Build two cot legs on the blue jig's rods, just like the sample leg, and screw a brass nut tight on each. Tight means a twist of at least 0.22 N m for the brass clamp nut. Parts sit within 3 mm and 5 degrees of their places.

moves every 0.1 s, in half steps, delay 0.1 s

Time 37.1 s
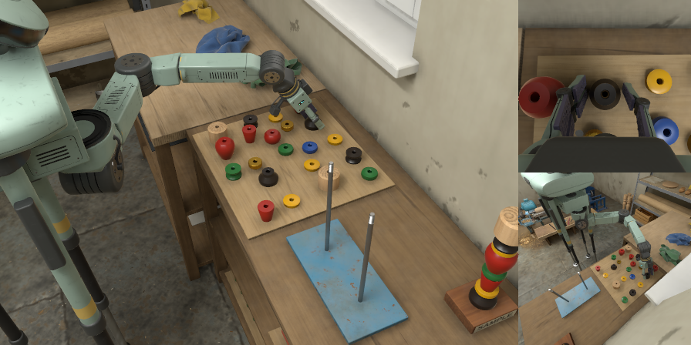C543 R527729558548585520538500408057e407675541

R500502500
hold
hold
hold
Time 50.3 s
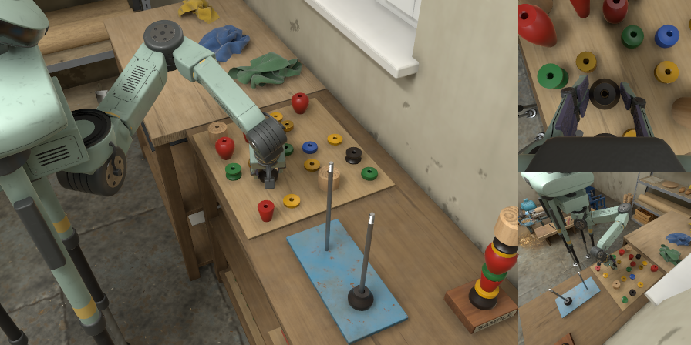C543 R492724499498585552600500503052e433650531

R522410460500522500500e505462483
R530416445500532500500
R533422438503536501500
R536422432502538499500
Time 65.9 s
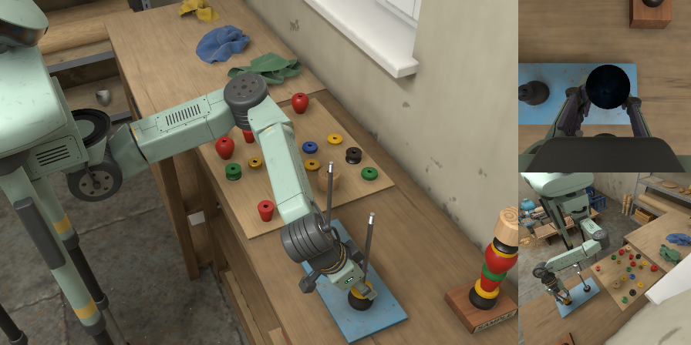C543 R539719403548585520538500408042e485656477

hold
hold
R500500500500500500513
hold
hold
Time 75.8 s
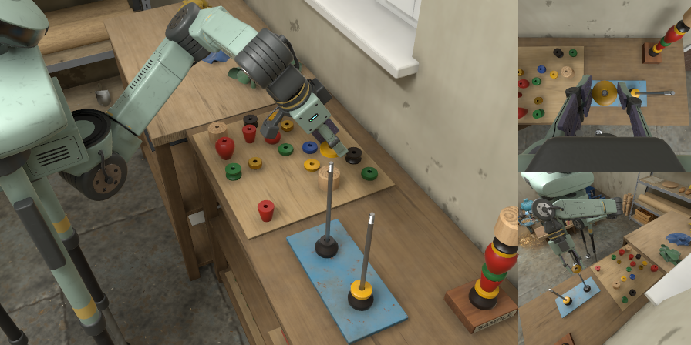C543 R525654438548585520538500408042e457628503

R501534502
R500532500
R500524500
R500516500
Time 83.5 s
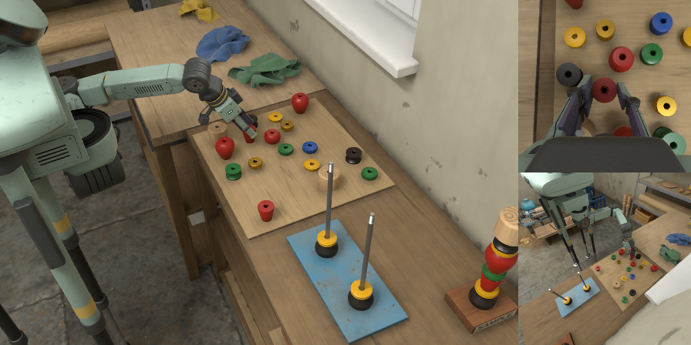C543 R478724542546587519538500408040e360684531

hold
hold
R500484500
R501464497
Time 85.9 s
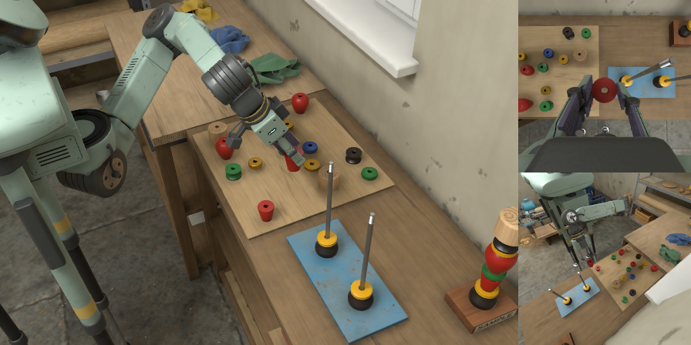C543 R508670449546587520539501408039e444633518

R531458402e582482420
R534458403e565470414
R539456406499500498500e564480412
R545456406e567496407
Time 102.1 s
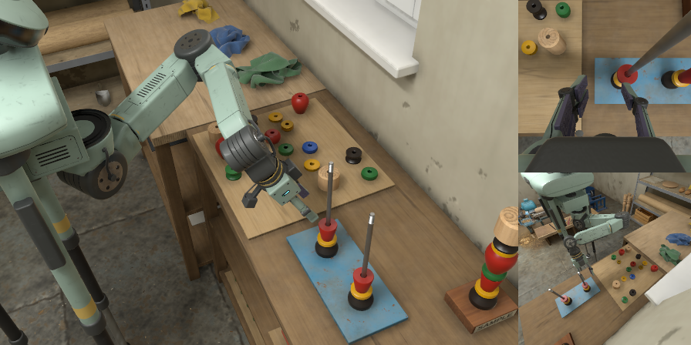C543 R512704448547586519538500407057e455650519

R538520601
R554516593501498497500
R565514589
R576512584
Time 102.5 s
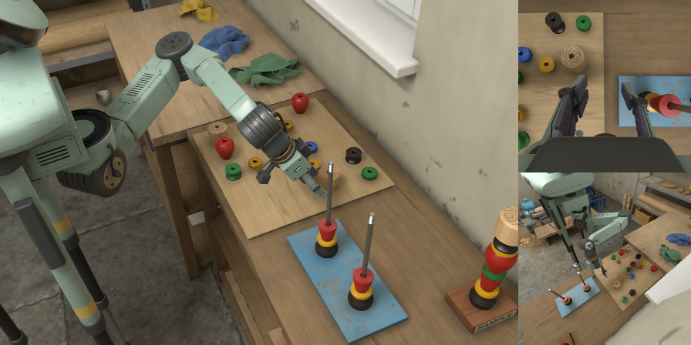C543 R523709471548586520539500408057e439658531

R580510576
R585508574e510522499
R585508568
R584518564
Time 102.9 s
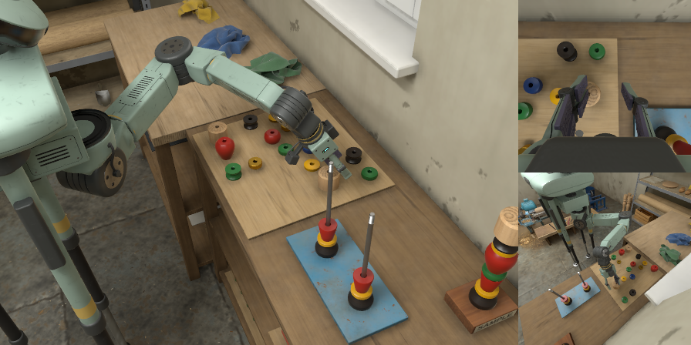C543 R538711486547586520539500408057e439661531

R577528556
R557532537501500497500
R534530518
R514516504
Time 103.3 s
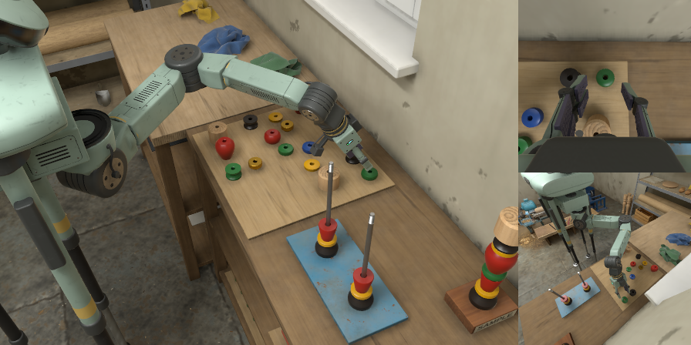C543 R552717497548586520539500408057e445666529

hold
R501500497
hold
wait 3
R507514502
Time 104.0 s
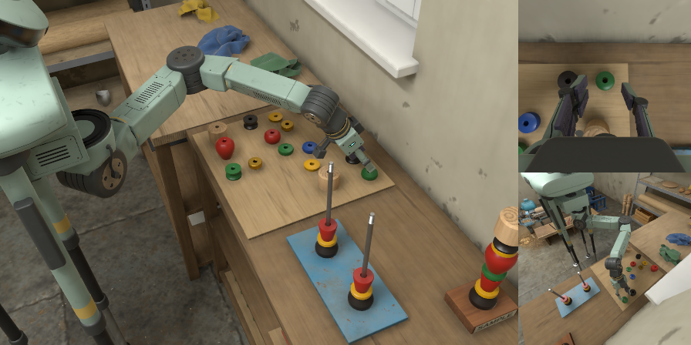C543 R553718497548585520539500408057e445666529

R517528505
R524544509
R527548512
R522540509
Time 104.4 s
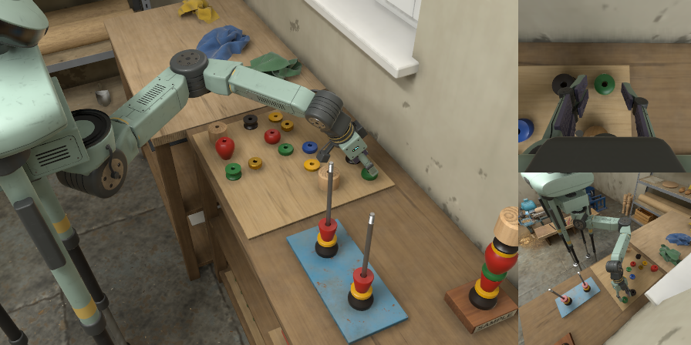C543 R556723498548585520539500408057e447669528

R517526505
hold
R501502502500500500478
hold
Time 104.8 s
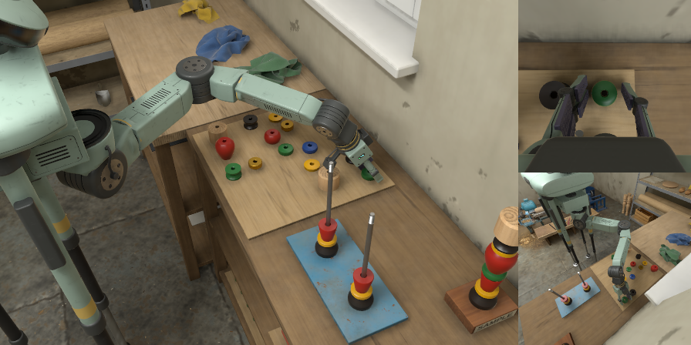C543 R560729499548585520539500408057e449672527

R500502500
hold
hold
hold
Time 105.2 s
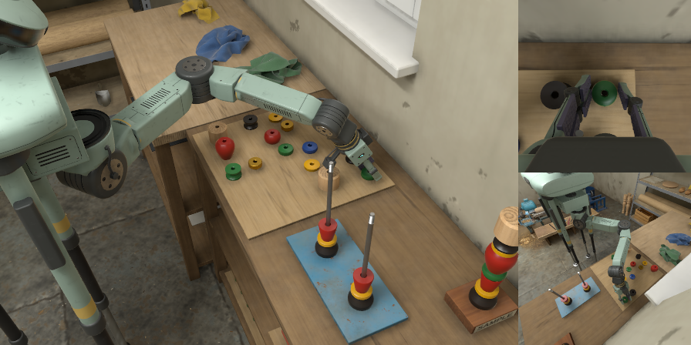C543 R559729500548585520539500408045e449672527

hold
hold
R499488498e499502504
R494472496
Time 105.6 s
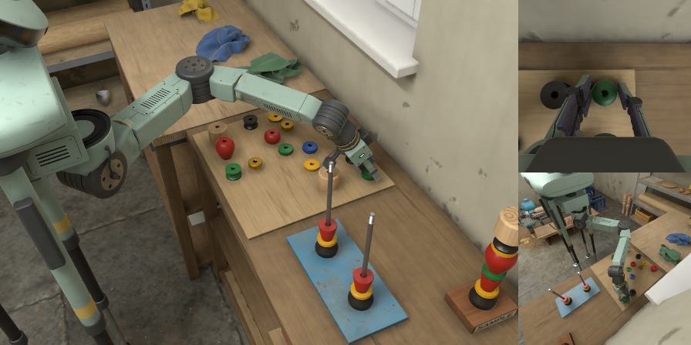C543 R559729499548585520539500408044e449672527

R478450486
R465436472
R467428454500500500500
R474424439
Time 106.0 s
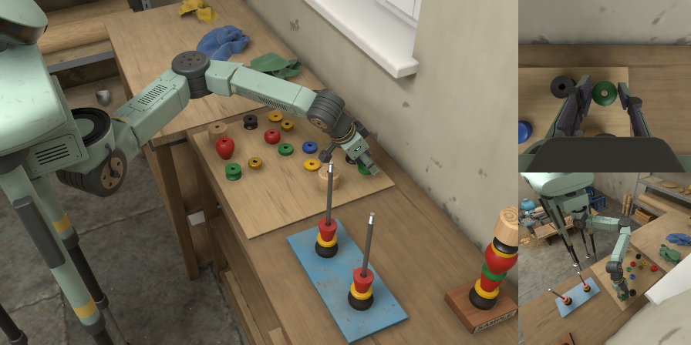C543 R555720496548585520539500408044e447668528

R482422430
R487420426
R489422426
R490426429e527462467
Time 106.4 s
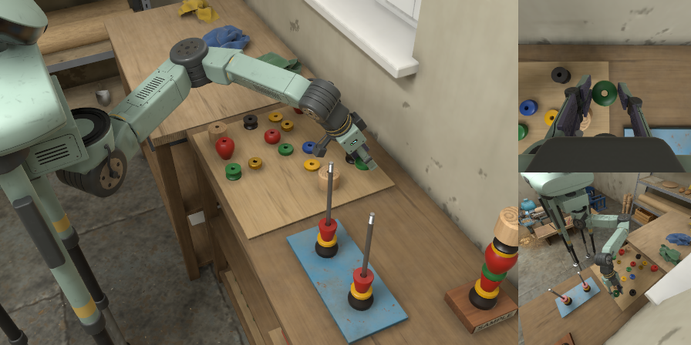C543 R551703482548585520539500408044e450657525

R488426430e526464465
R488424428
R488424424
R487430422
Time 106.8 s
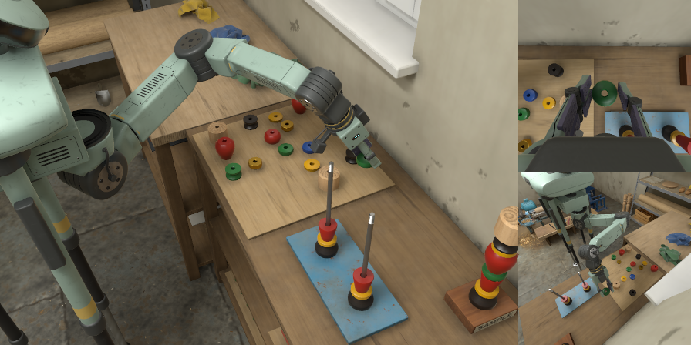C543 R549687467548585520539500408044e456649517

R487436422
R486438418
R485444414
R485448408
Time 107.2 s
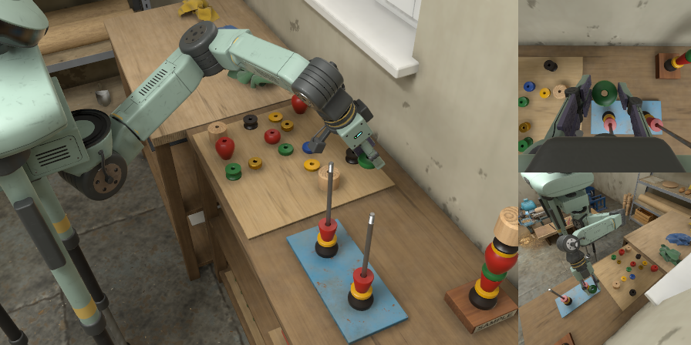C543 R546671447548585520539500408044e464637503

R485454408
R484458406
R486462405e536494428
R485466403e543508423
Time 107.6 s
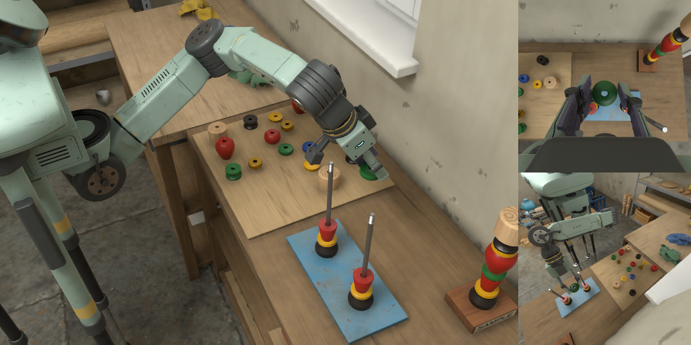C543 R543661427548585520539500408044e471632488

R483468404e532498421
R484470412e518484424
R488476434
R494486458
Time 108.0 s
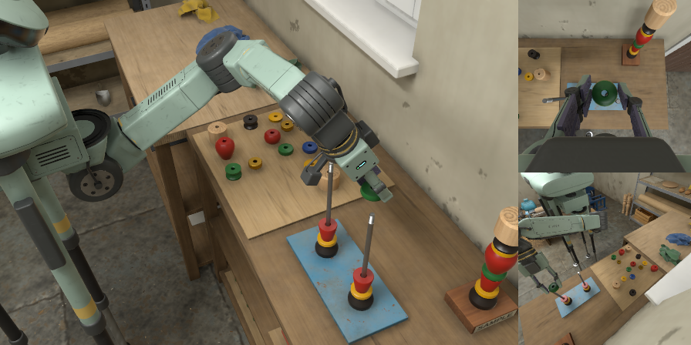C543 R540655409548585520539500408044e475631475

R498494482
hold
R500500500
hold
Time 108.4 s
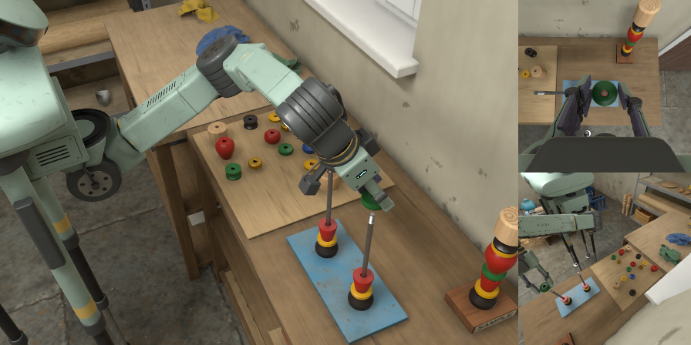C543 R540653403548585520539500408044e476629470

hold
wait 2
R500512500
R499526498
R499532498
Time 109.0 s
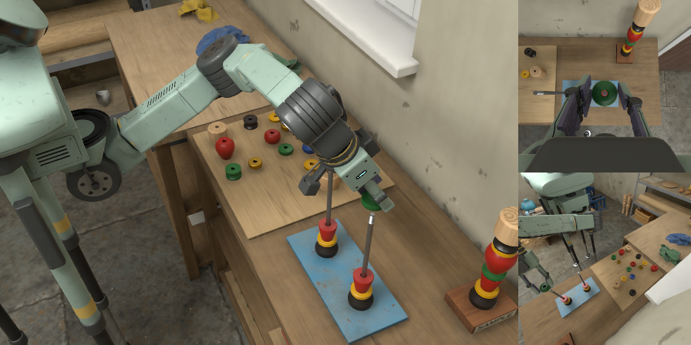C543 R540654403548585520538500408044e476630470

R500532500
R500524500
R500514500
R500506500
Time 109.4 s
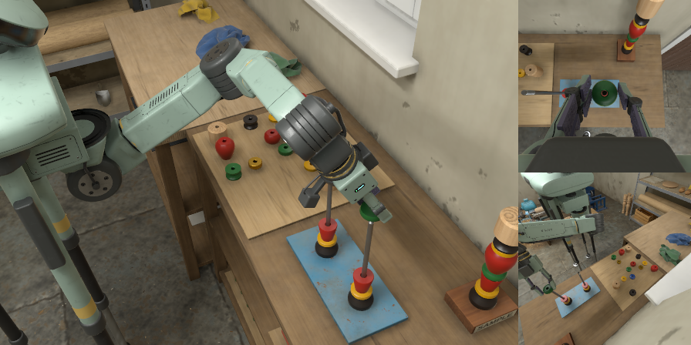C543 R540661403548585520538500408044e477632472

hold
hold
R500514500
R500532500
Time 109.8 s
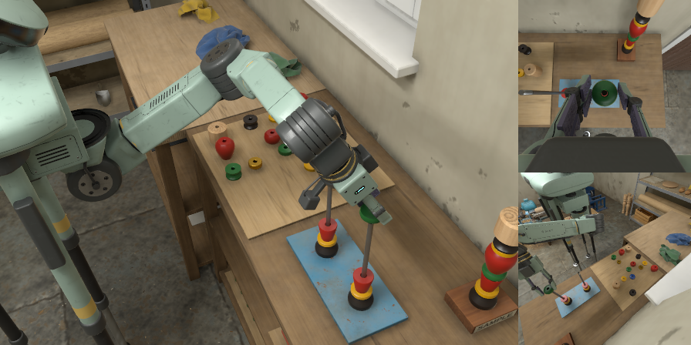C543 R540661403548585520538500408044e477632472

R500560500
R500582500
R500596500e517548517
R500598500
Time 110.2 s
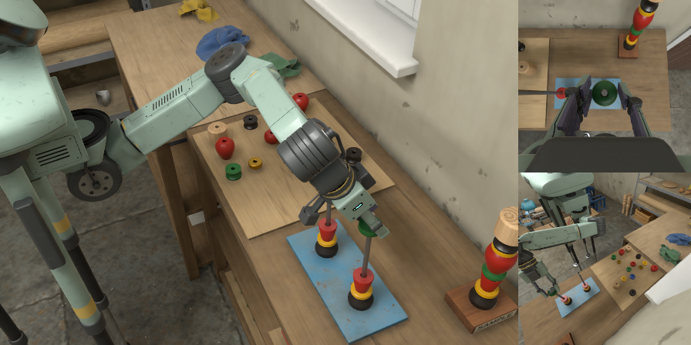C543 R539673403548585520539500408044e479637474

R500600500
R500598500
R500582500
R498568501
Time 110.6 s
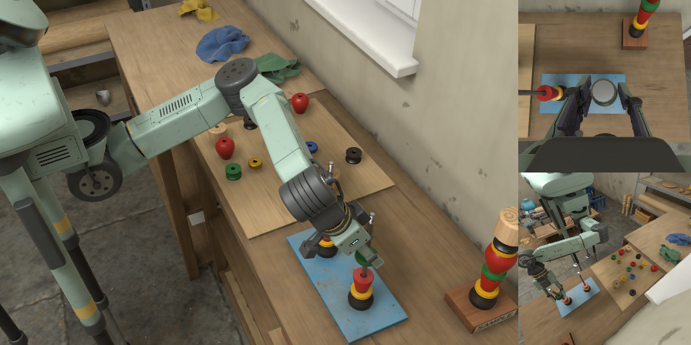C543 R540697403548585520539500408044e483649477

R498544501
R500528500
R500512500
hold
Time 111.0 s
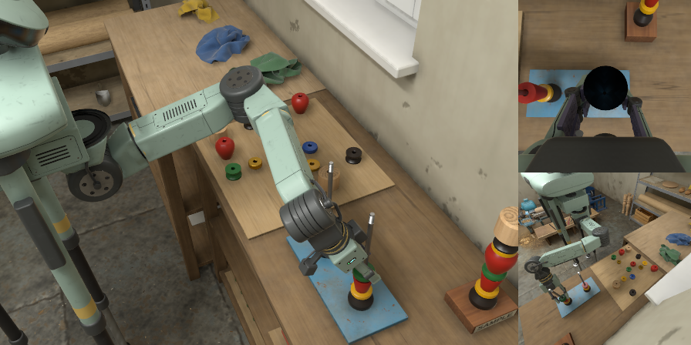C543 R540705403548585520538500408044e484652477

hold
R500500500500500500512
hold
hold
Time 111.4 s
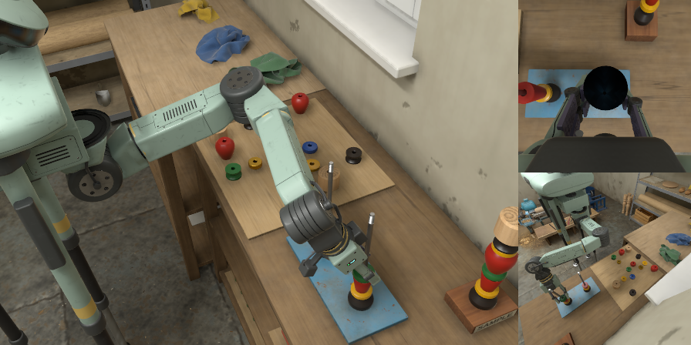C543 R539706403548585520538500408047e484652477

hold
hold
hold
R490488495
R476476491
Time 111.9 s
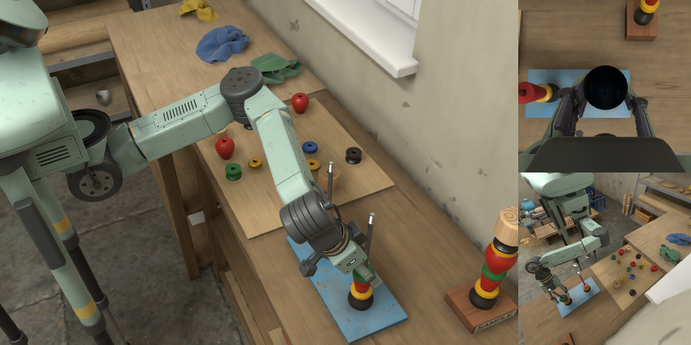C543 R539706403548585520538500408056e484652477

R457462485e496484495
R443454488500496500500
R439466508500486500500
R443488537500476500500
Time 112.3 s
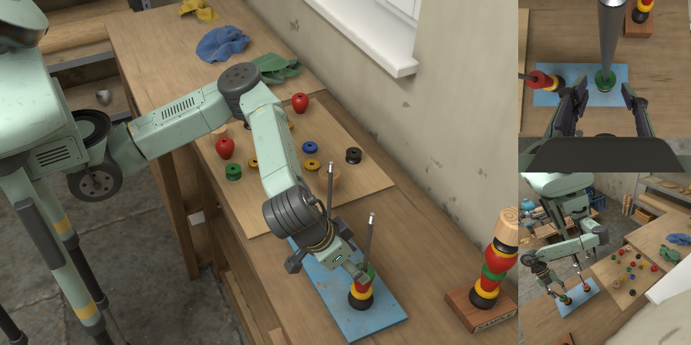C543 R529697401548585521540499409056e482647477

R442504558501468502500
R443510567501464502500
R442512571501464502500e480482534
R444514575501462502500e471468540
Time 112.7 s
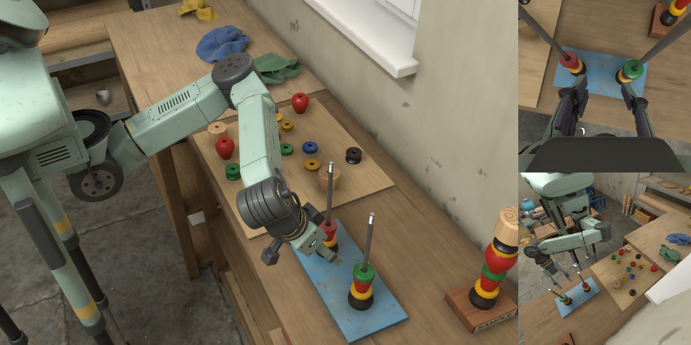C543 R518697411543585530558499418056e480645482

R449514577501460502500
R458514580501460502500
R466512584501462502500
R473512586501462502500
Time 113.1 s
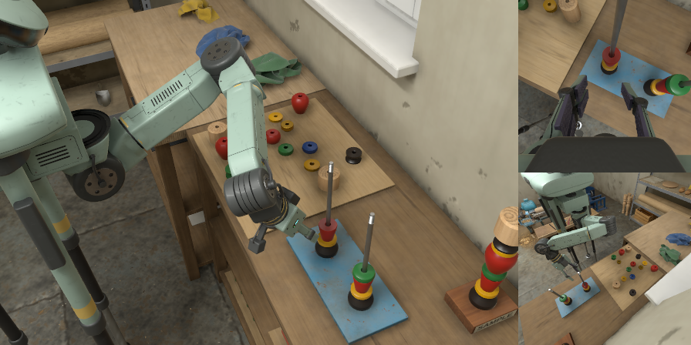C543 R507700427533585540578499437056e474641491

R480512588501460502500
R487514591503460501500
R497514594502462499500
R506512595500462500500
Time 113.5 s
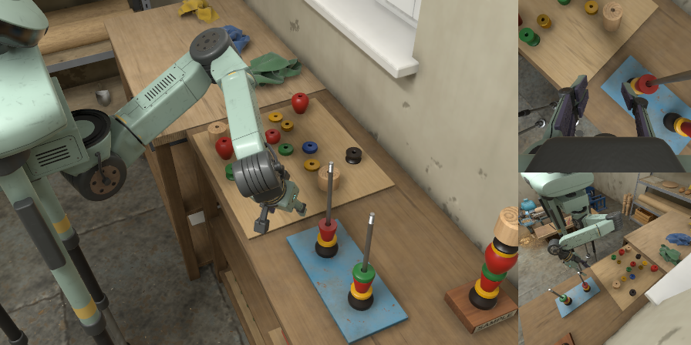C543 R502703448518585549594500465056e464642506

R510510596500464500500
R514512601500462500500e460514548
R513512599500464500500e458496536
R513512599501462502500e458478525
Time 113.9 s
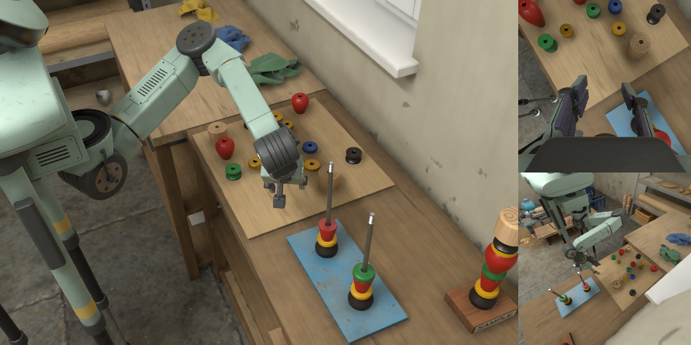C543 R504705466506585552599500488056e457643514

R513510599502462499500e462484524
R515510598502464499500
R515512597500464500500
R515512598500464500500
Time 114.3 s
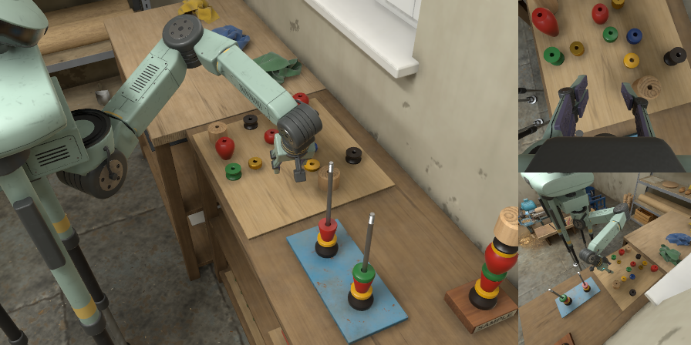C543 R506708488491585551599500516056e449641520

R513512599501464497500
R513514597501464497500
R508522590502468499500
R504530577500476500500
